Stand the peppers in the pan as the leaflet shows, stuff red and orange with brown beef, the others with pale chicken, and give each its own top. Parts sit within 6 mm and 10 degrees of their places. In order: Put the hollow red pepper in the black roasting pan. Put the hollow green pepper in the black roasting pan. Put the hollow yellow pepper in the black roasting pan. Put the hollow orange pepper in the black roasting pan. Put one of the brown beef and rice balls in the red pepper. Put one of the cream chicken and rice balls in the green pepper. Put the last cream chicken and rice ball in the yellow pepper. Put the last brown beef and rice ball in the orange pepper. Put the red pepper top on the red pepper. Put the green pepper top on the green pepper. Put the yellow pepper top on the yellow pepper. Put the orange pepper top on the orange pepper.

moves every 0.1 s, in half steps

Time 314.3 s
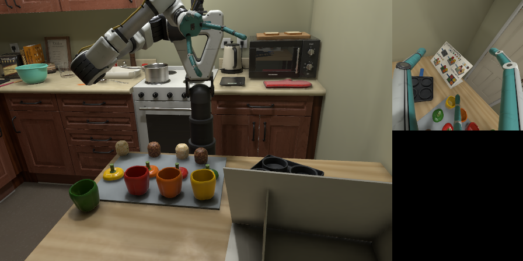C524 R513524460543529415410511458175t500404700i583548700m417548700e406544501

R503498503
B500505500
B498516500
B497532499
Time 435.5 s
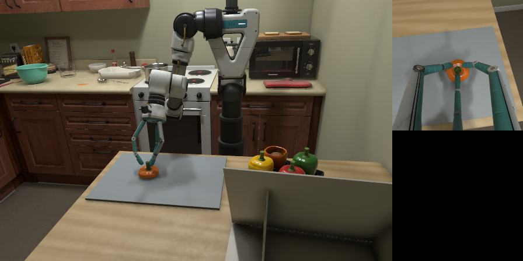C524 R455621464485584448429527565028t500479699i518510700m483510699e468612576

R503506503
hold
Rt500502500i497499500m502499500
R502498501t500504500i495498500m503498500
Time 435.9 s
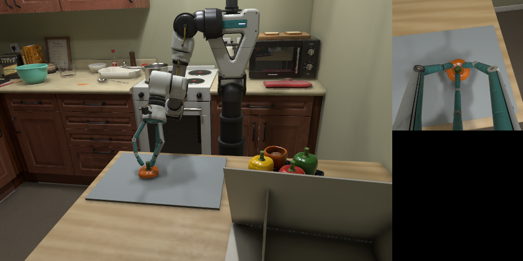C524 R455622464485584448429527565025t500481699i516510700m484509699e468612577

Rt500504500i495497500m503498500
Rt500504500i495497500m504498500
Rt500504500i495497500m504498500
Rt500504501i495497500
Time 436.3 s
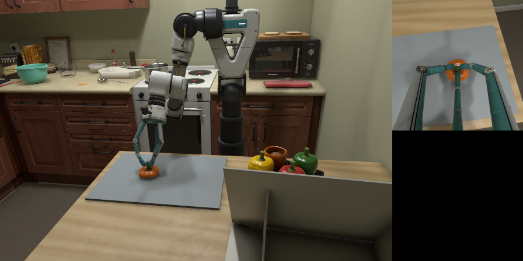C524 R455622464485584448429527565015t500485699i511506700m488507699e468612576

Rt500504500i495497499m504498500
Rt500502499m503498499
Rt500506497i491495496m508495497
Rt500510496i486492494m513492495
Ri486492493m513493494
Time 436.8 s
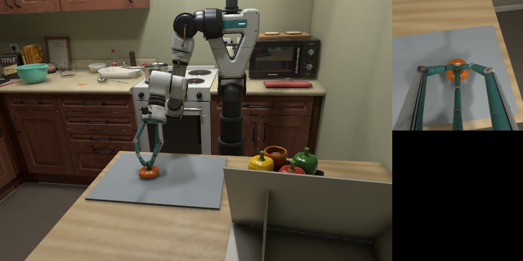C524 R455622464485584448429527565011t500487699i509506700m490506699e468612576

Ri486492494
Ri487492494m512493495
hold
Rm511493496
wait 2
R504484501
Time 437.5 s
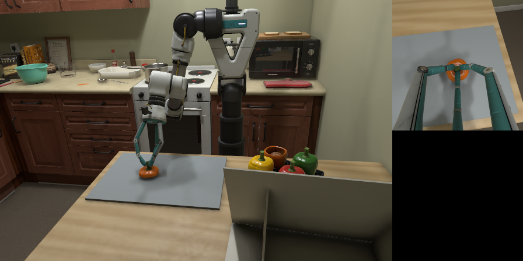C524 R455622464485584448429527565010t500487699i509505699m490505699e468612576

R510468502
R538452502500494500500
R568446503500490500500i489491495m512494495e511498468
R597444504500484500500e518498464
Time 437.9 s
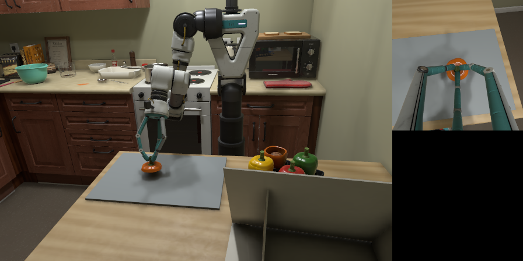C524 R460616464487584448427527563010t500487699i508505699m490505699e470612573

R614444506500482500500e524498460
R623448505500478500500e531500459
R627452505500474500500e535498456
R627456505500472500500e537498456
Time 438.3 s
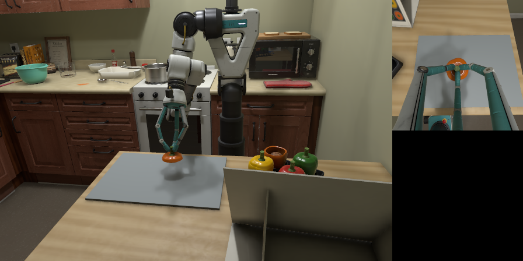C524 R479607465492584446420527554010t500487699i508505699m491505699e475611566

R627458505500470500500e539496455
R627460505500468500500e531492454
R628460503501466498500e473478442
R630464504501466498500e429464429
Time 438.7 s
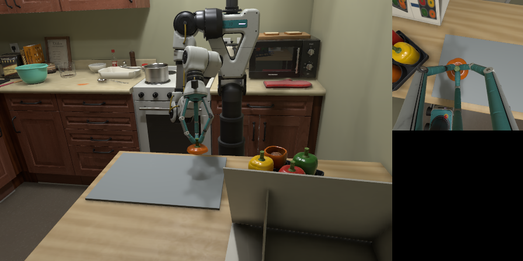C524 R501601465502584446412527539010t500487699i508505699m491505699e479610558

R627468505501468498500e419456421
R627474505501468498500e453460423
R629476506501468498500e493468431
R633478505501468498500e526476439
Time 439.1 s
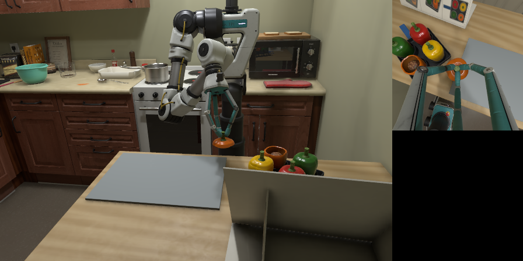C524 R519597466510584447407527525010t500487699i508505699m491505699e470603545

R635482506501470498500e548484448
R636486504501472498500e560488457
R633492505501474498500e564490463
R628498503499476497500e563490471
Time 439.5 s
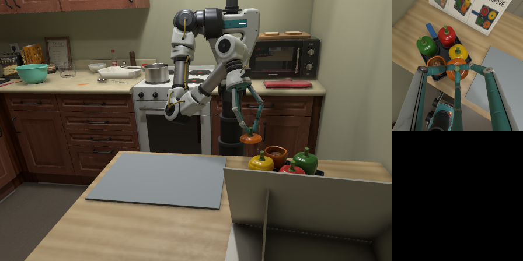C524 R545594466520584450404527508010t500487699i508505699m491505699e480600536

R617506503498480499500e557492480
R593510504498486499500t500510496i489490495m511493495e544496487
R567510505500490500500e530496495
R537506504e514498497
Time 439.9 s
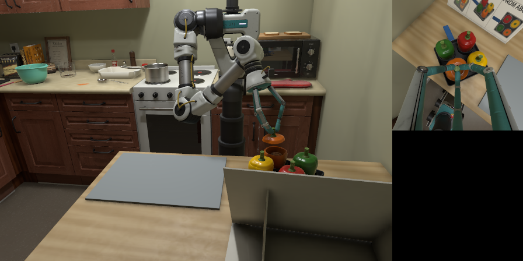C524 R561595467524584451404527499009t500487699i509505699m491505698e489599533

R518500503
hold
R504498501499500497500
hold
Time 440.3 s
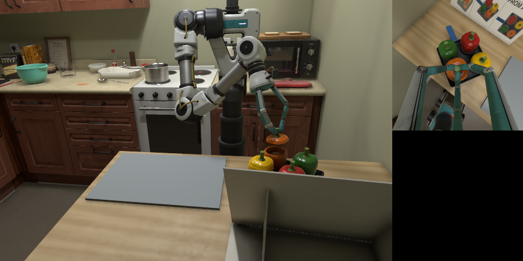C524 R564596467525584452404527497009t500487698i509505699m491505698e490599533

hold
hold
R502512501505500504500
R503526499509500506500
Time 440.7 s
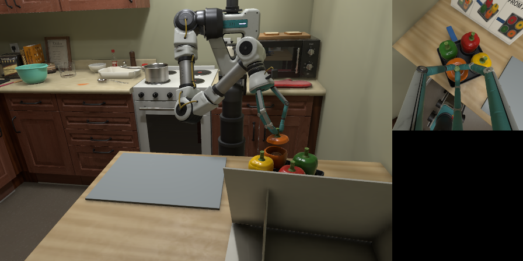C524 R564596467526584452404528498009t500487698i509505699m491505698e489599533

R504540500510500506500m510493496
R504544500509500506500
R504540501
R502532501t500508498i492493497m508495497
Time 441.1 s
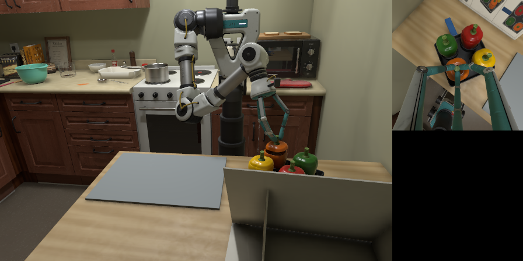C524 R564603467523587457403525499010t500487698i509505699m491505698e490600534

R502520501502500501500t500503499i497498499m503498499
R502510501t500499500i501500500m499500500
Rt500499500i501500500m499501500
R503500503t500498500i501501500m498501500
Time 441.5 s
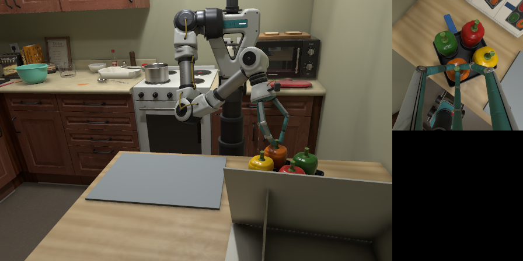C524 R564606467522588458403524499013t500485699i510505700m490506699e489601536

Rt500498500i502501500m498501500
hold
hold
Ri503502500m498501500
R502492501t500496501i506504500m494503501e494496493
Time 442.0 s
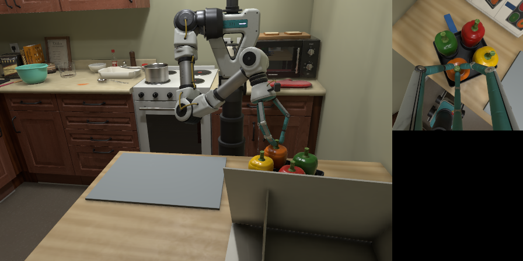C524 R564606467523588458403524499018t500483699i513507700m487507699e489601536

R502480501m494503501e499492487
R501458503498500499500t500495501i505503500m495503501e504488480
R501434503494498498500t500492500i507504500m493505500
R498412506490496494500t500487500i511506500m489507500
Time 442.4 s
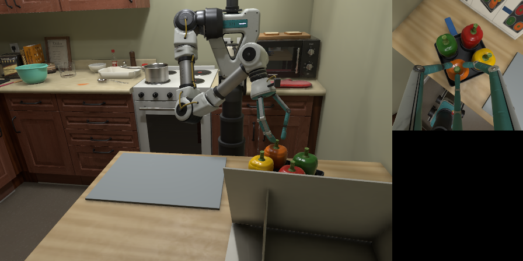C524 R564601467523587457403525499034t500477700i520511700m480511700e490599533

R491396512484494492500t500484500i514508500m486508500e502482473
R482394519480494490500t500483500i515509500m485509500e480478469
R476398523480494490500t500483500i515509500m485509500e455472461
R475416525482494491500t500483500i515509500m485509500e446470462
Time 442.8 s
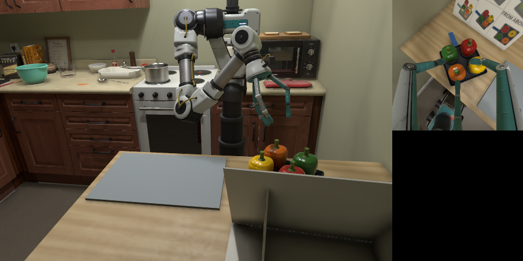C524 R562584468529581449405530493077t500455700i538522700m462522700e488596528

R479438520488494493500t500484500i515509500m485509500e450474469
R488462515493496495500t500485500i514508500m485508500e465482480
R494478509
hold
